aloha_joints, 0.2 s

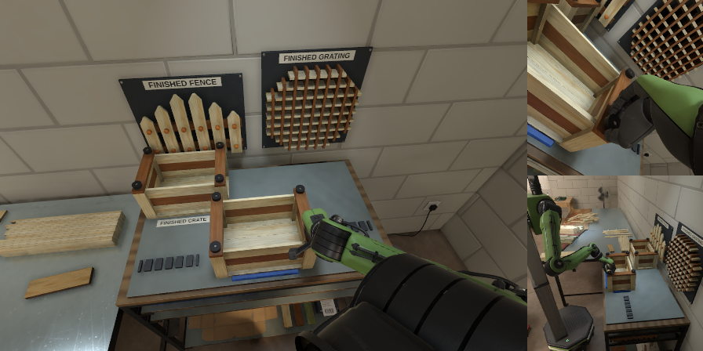R joints -29 45 129 -76 55, 332 -372 1041, -5 -19 -98, 89 -45 4, 22, tips 15 28 124, 23 64 125, 5 65 125, -10 40 60. Torso joints 930. Base. Head -35 47. Camera 115 -46 1686, 56 -39 -73, -58 -82 0
[-0.509, 0.793, 2.253, -1.320, 0.959, 0.23, 0.015, 0.028, 0.124, 0.023, 0.064, 0.125, 0.005, 0.065, 0.125, -0.010, 0.040, 0.060, 0.930, 0.000, 0.000, 0.000, -0.614, 0.819]

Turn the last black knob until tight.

[-0.475, 0.766, 2.251, -1.401, 1.057, 0.07, 0.020, 0.067, 0.106, 0.020, 0.044, 0.117, 0.005, 0.045, 0.116, -0.010, 0.041, 0.058, 0.930, 0.000, 0.000, 0.000, -0.613, 0.819]
